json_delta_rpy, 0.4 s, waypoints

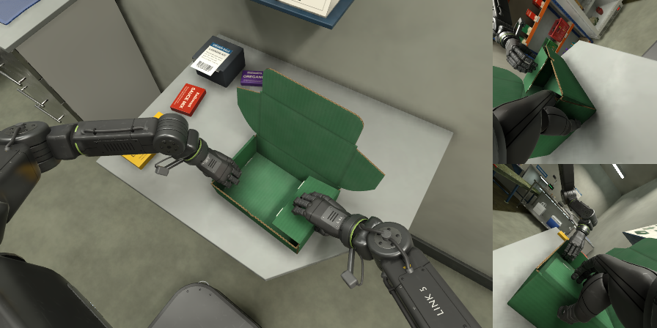R 477 -100 79, 7 34 -94, 3 94 34, 47, tips 13 9 104, 17 68 105, 4 69 105, -11 70 102, -23 69 91. L 460 142 25, 22 12 -97, -7 99 11, 4, tips 13 -45 102, 18 -61 105, 4 -63 104, -11 -64 102, -23 -73 92. Base. Camera 267 -164 751, 32 34 -89, 61 -79 -8

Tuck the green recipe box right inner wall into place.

{"right": {"position": {"x": -1.2, "y": -3.2, "z": -17.6}, "rotation": {"roll": -3.7, "pitch": -0.1, "yaw": 0.4}, "grip": 0.43, "thumb": {"thumb_x": 0.0, "thumb_y": 9.2, "thumb_z": -0.5}, "index": {"index_x": 0.0, "index_y": -4.1, "index_z": 0.0}, "middle": {"middle_x": -0.1, "middle_y": -3.5, "middle_z": -0.5}, "ring": {"ring_x": 0.0, "ring_y": -7.8, "ring_z": 0.0}, "little": {"little_x": 0.0, "little_y": -5.7, "little_z": 0.0}}, "left": {"position": {"x": 0.0, "y": -0.5, "z": 0.1}, "rotation": {"roll": -0.2, "pitch": 0.0, "yaw": -0.1}, "grip": 0.00, "thumb": {"thumb_x": 5.3, "thumb_y": -33.0, "thumb_z": -26.5}, "index": {"index_x": -1.2, "index_y": 19.6, "index_z": -5.7}, "middle": {"middle_x": 0.1, "middle_y": 4.7, "middle_z": -1.1}, "ring": {"ring_x": 0.2, "ring_y": 4.1, "ring_z": -1.1}, "little": {"little_x": 0.1, "little_y": 0.0, "little_z": 0.3}}, "base": {"forward": 0.0, "left": 0.1, "turn_left": 0.0}}
